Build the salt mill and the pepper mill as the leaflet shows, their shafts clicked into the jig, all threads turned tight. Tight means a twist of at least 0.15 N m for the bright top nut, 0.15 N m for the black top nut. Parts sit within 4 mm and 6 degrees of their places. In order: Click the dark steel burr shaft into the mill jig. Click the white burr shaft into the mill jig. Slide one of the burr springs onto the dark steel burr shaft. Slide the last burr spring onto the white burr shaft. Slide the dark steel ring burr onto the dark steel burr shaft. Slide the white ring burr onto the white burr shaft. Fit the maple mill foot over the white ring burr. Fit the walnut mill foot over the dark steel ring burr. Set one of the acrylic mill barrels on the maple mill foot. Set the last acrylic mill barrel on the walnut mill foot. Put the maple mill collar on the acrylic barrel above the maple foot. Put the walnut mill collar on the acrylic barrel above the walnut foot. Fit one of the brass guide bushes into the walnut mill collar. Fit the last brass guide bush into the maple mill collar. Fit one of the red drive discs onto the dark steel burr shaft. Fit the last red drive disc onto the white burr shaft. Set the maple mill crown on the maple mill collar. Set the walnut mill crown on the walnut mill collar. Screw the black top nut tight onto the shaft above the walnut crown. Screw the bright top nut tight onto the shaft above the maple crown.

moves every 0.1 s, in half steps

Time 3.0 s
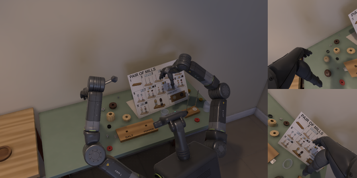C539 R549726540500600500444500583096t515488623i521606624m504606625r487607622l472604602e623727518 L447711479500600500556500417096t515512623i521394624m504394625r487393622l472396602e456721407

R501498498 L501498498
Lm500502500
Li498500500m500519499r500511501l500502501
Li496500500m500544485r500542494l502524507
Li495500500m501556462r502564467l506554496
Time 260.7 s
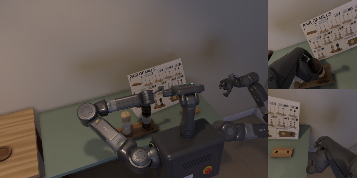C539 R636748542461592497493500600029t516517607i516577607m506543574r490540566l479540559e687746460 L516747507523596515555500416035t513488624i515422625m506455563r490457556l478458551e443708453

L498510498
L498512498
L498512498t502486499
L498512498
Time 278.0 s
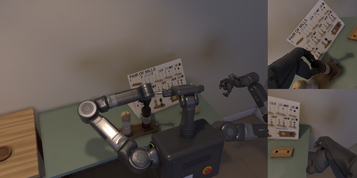C539 R637748542461592497493500600029t516517607i516577607m506543574r490540566l479540559e687747460 L517743507500600500518500402023t515471624i524434625m506433625r490460565l478461558e447701454

L498498500500380500500r500500501e600412543
L498500500500380500500i500499500e616386521
L496498497500378500500e622390510
L498496498500386500500e616416509
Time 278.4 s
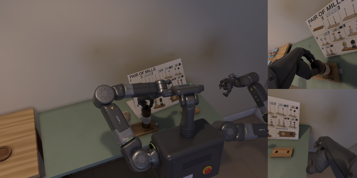C539 R636748542461592497493500600029t516517607i516577607m506543574r490540566l479540559e687746460 L517743507500600500582500443028t515475624i524431625m506431626r490460566l478462559e467682459

L498496498500400500500e600444508
L498498500500428500500
L496498499500460500500
hold
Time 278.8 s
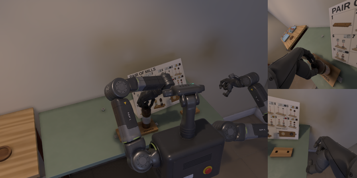C539 R637748542461592497493500600029t516517607i516577607m506543574r490540566l479540559e687746460 L517743507500600500600500490028t515475624i524431625m506431626r490460566l478462559e480675460

hold
hold
L500500498500504500500t500497500i500503500m500503500
L500500500500508500500t500495500i500505500m500506500
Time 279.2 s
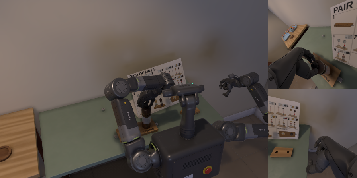C539 R636748542461592497493500600029t516517607i516577607m506543574r490540566l479540559e687746460 L516743507500600500600500491028t515474624i524431625m506432626r490460566l478462559e480676460

Le505496497
Lt500495500i500505500m500506500
Lt500501500i500505500m500506500
L498498498500506500500i500505500m500501500
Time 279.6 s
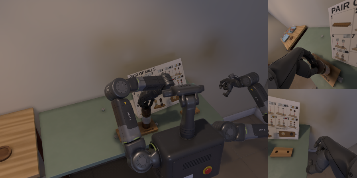C539 R637748542461592497493500600029t516517607i516577607m506543574r490540566l479540559e687747460 L517743507500600500599500488019t515472625i524437626m506438626r490460566l478462559e480675460

L498498498500530500500t500497499i500501500m500502499
L498498498500562500500t501488498i500502499m500504498r500500499l501499499
L498498498500590500500t501482496i499505498m500507497r500500497l501499498
L498498498500608498500t501480494i498509497m500509496l501499497e418512461
